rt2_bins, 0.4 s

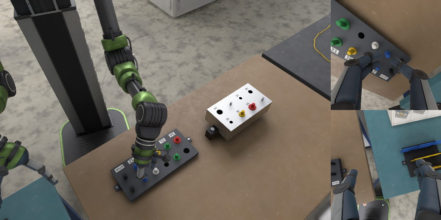R 645 -137 204, 53 2 -85, 14 -99 6, 126, tips 0 -75 146, 12 74 147, -12 74 147. L 647 214 94, 4 1 -100, 75 -66 2, 20, tips 0 19 145, 12 -18 146, -12 -18 146. Base. Camera 1017 153 896, -58 20 -79, 33 94 0

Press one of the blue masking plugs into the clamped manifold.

0 128 128 128 128 128 128 0 128 128 128 128 128 128 128 128 128 129 123 119 127 130 127 214 128 128 128 128 128 128 128 128 128 128 128 128
